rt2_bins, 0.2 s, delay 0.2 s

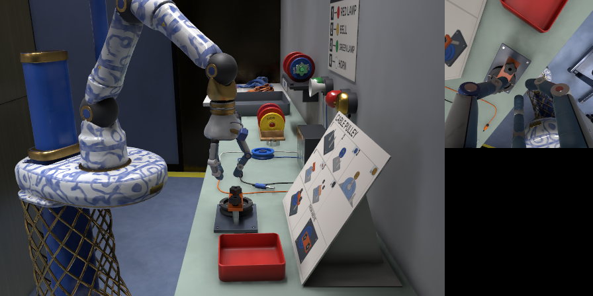R 515 -34 999, -1 0 -100, -86 -51 1, 32, tips 0 -29 146, 18 11 145, -18 11 145. Base. Camera 1038 -883 1345, -51 82 -27, 85 52 -3

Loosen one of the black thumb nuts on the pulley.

0 133 130 119 127 127 90 190 128 125 130 135 133 131 121 133 131 128 128 128
